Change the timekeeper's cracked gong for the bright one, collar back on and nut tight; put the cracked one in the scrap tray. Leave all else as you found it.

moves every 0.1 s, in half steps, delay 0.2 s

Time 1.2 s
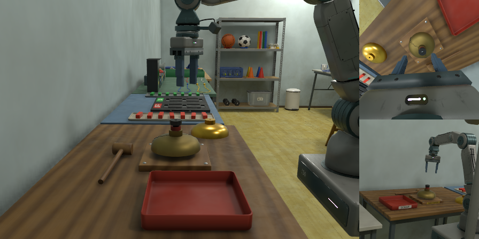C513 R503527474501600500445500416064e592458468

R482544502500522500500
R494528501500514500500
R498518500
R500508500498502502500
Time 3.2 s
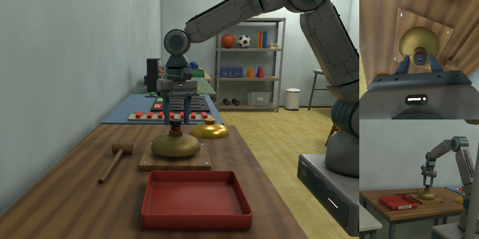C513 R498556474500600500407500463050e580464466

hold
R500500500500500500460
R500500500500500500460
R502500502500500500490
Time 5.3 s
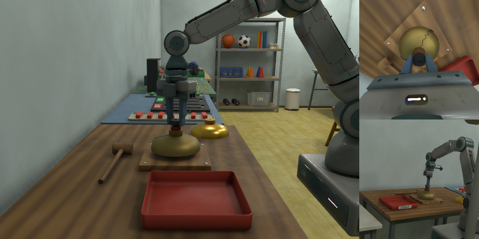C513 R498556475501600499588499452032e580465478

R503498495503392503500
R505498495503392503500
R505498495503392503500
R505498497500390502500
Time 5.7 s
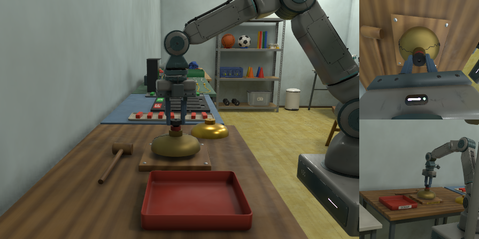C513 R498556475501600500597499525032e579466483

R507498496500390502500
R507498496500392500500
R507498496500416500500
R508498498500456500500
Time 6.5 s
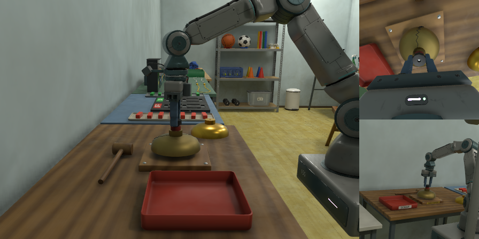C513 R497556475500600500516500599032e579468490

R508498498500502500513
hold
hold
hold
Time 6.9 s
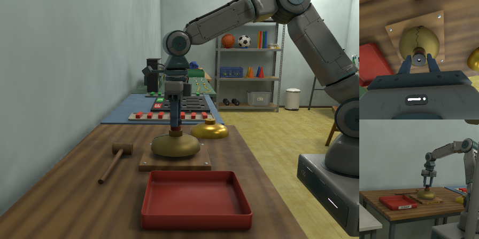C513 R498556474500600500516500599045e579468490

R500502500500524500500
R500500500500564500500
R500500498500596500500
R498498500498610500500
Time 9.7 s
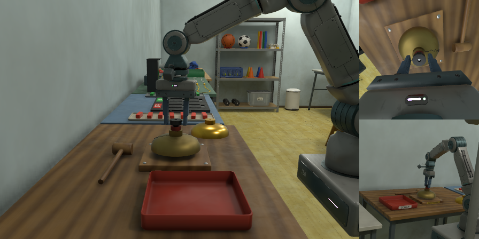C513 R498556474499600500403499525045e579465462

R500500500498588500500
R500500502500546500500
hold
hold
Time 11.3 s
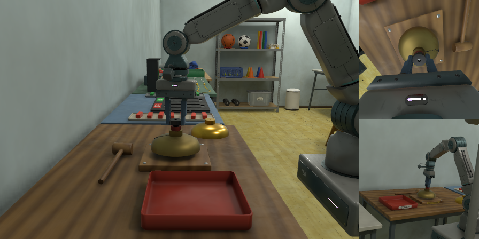C513 R498556474500600499400500507032e579465462

R500500500504388501500
R500500500504388501500
R498500500502390502500
R498500500502390502500
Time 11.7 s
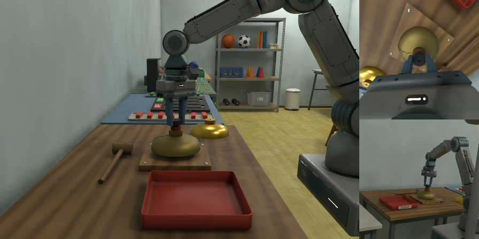C513 R498556475500600499425500434032e579465467

R498500500502388502500
R498500498503388503500e504498526
R498500498503390503500
R498500498503390503500
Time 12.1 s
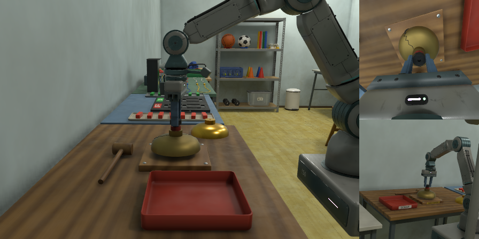C513 R498556475501600499493499400032e579465471

R498500498502388502500
R498500498503388503500
R498500498503390503500
R498500498503390503500
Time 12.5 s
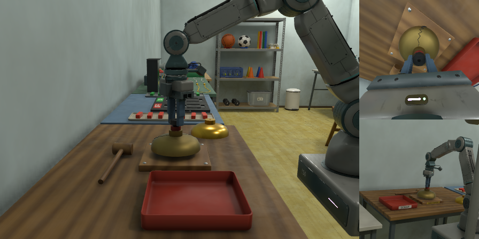C513 R498556475501600499566499425032e579465476

R500500498503388503500
R500500498503388503500
R500500498501388504500
R500500498501390504500
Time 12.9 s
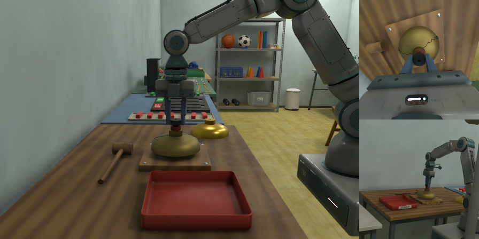C513 R498556475501600500600499493032e579466480

R500500498501390504500
R500500498501388504500
R500500498501388504500
R500500498501390504500
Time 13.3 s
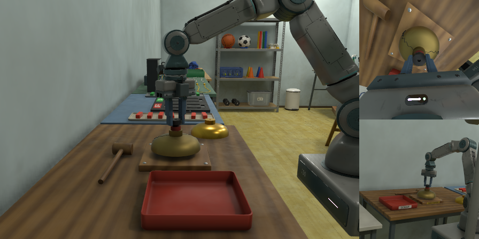C513 R498556475501600500575499566032e579467485

R500500498501414504500
R500500498498454502500
R500500498498486502500
hold
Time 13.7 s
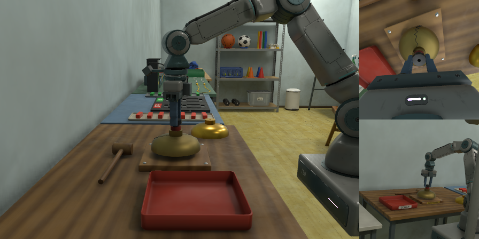C513 R498556475501600501518499598032e579468490

hold
R500500498498500502513
hold
hold
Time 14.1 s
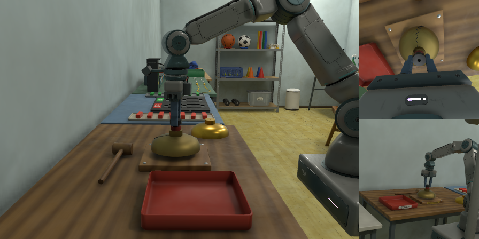C513 R498556475501600501516499599033e579468490

hold
R500500502500524500500
R500500500500566500500
R500500500498598500500
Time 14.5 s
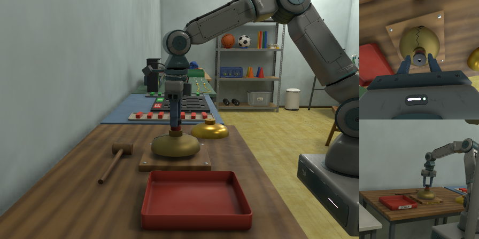C513 R498556474500600500517500599045e579468490

R500500500498610500500
R500498502498610500500
R500498500500610500500
R502500500500610500500
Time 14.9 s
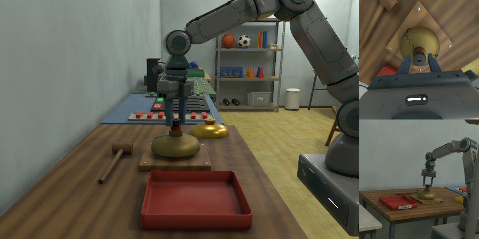C513 R498556474500600500575500567045e580466486

R500500500498612500500
R500500500498612500500
R500500500498610498500
R500500498500610498500
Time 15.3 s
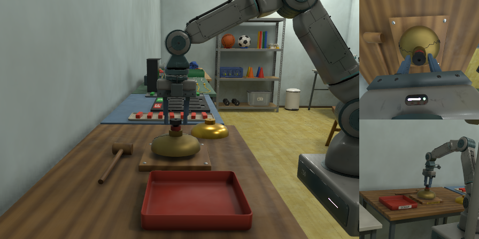C513 R498556475499600500600501494045e580465481

R500500500500610500500
R500500500498610500500
R500500500498610500500
R500498500498612500500
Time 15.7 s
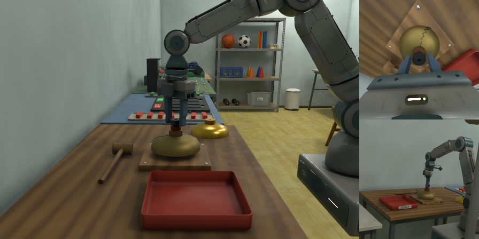C513 R498556474500600500567501426045e580465476

R500498500500612500500
R500500500498610500500
R500500500498610500500
R500500500498610498500
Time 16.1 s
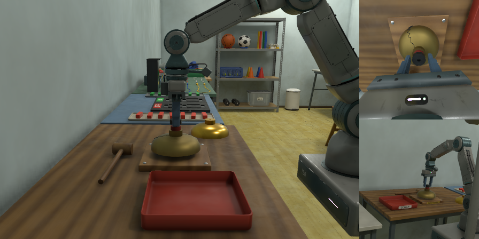C513 R498556475500600500494500400045e580464472

R500500500498612498500
R500500500500612500500
R502500500500610500500
R502498500498610500500
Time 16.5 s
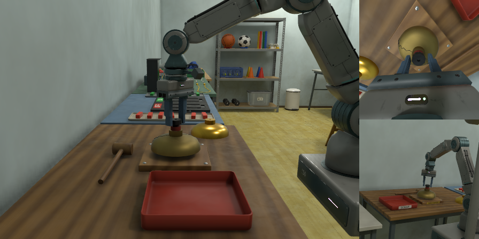C513 R497556474500600500425500434045e579464468

R500500502498610500500
R500500500500610500500
R500500498500610500500
R498500500498612500500
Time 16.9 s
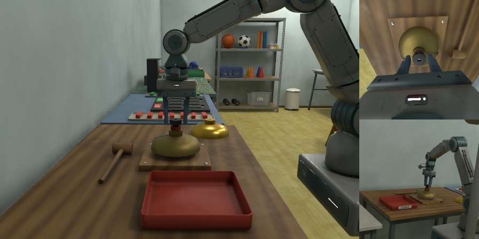C513 R498556474500600500400500505045e579465463

R500500502498612500500
R500500500498588500500
R500500498500544500500
R500500500500512500500
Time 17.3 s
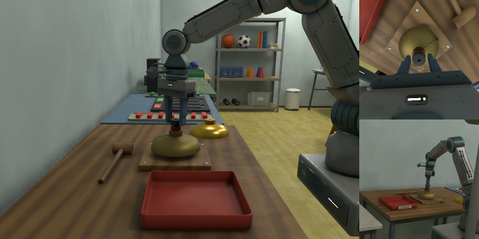C513 R498556475500600500433500574045e579465459

hold
R502500500500500500460
R500500500500500500460
R502500500500500500467
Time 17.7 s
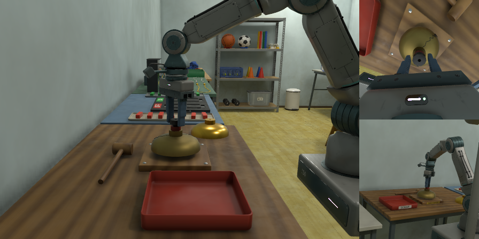C513 R498556474500600500442500581043e578466457

hold
R500500500500476500500
R500500500500434500500
R500500500502402500500
R500500500502390500500
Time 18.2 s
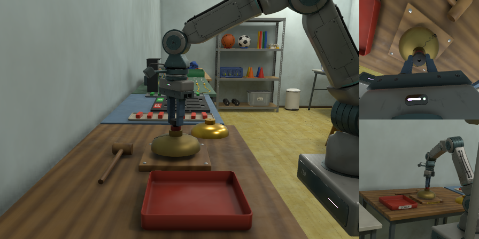C513 R498556475499600500438500578032e579465458

R500500500502390500500
R500500500502388500500
R500500500502388502500
R500500500504390501500
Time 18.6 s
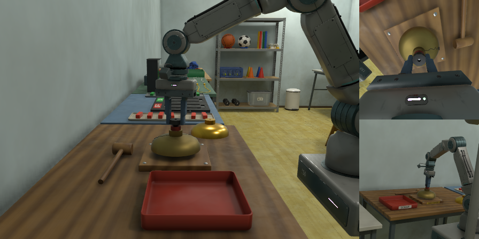C513 R498556474500600499401500517032e579465462

R500500500504390501500
R498500500502388502500
R498500500502388502500
R498500500503390503500
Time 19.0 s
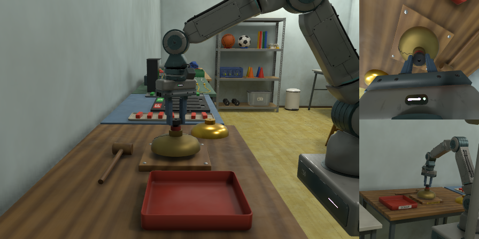C513 R498556474501600499418500442032e579465467

R498500500503390503500
R498500498503388503500
R498500498503388503500
R498500498503390503500
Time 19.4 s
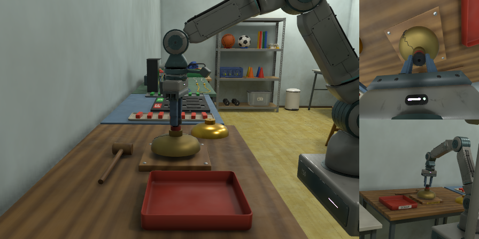C513 R498556475501600500483500401032e579464471

R498500498503390503500e504500526
R498500498500388502500
R498500498501388504500
R498500498503390503500
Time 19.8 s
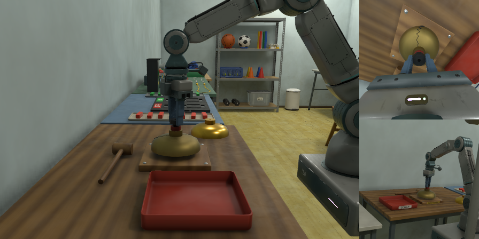C513 R498556475501600500558499418032e580465475

R500500498501390504500
R500500498501388504500
R500500498501388504500
R500500498501388504500
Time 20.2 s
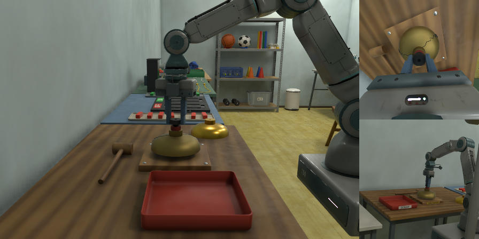C513 R498556475501600500599499483032e580465480

R500500498501390504500
R500500498501390504500
R500500498500390502500
R500500498500388502500
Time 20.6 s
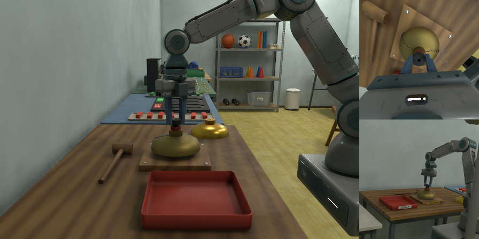C513 R498556475501600500581499558032e579466485

R500500498500412502500
R502500498500454502500
hold
hold
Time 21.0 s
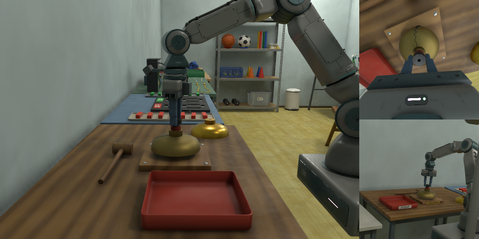C513 R498556475501600500522500598032e579468490

R502500498498500502513
hold
R500500502500508502500
R498500502500544500500
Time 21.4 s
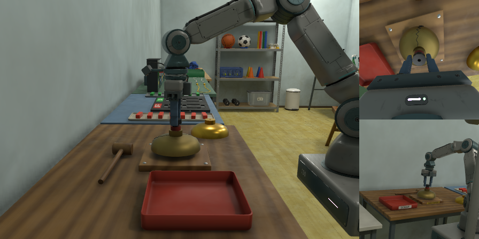C513 R498556474501600500515500599045e579468490

R500500500500584500500
R500500500500608500500
R500500500500612500500
R500500500498610500500
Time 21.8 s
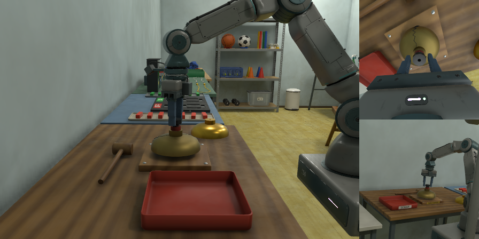C513 R498556474500600500543500590045e580467488

R500500500498610500500
R500500500498610500500
R500498500500612500500
R500500500500612500500
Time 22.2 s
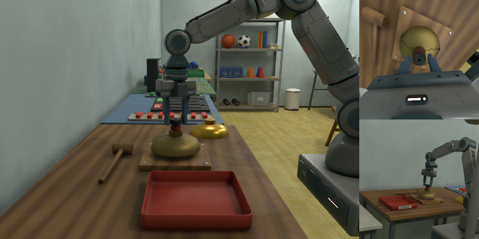C513 R498556474500600500594500533045e580466483

R500500500498610500500
R500500500498610500500
R500500500498610500500
R500500500498610498500
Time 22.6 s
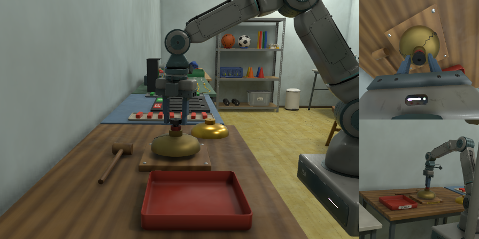C513 R498556474499600500590501457045e580465478

R500500500498610498500
R500498500500612500500
R500498498500612500500
R500500500498610500500
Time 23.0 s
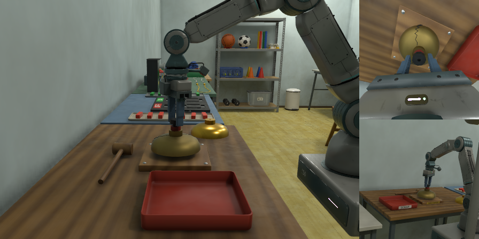C513 R498556475500600500533500406045e580464474

R500502502498610500500
R500500500498610500500
R500498500498610500500
R500500500498612500500
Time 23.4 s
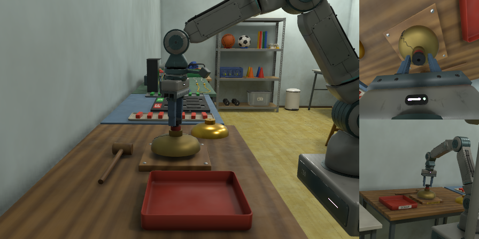C513 R498556475500600500457500410045e580464469

R502500500500612498500
R500500500500610498500
R500500500498610500500
R500500500498610500500
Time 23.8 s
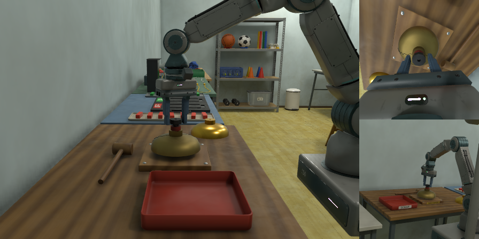C513 R498555474500600500405500467045e579464465

R500500500498610500500
R500500500500610500500
R500500500500604500500
R500500500500568500500
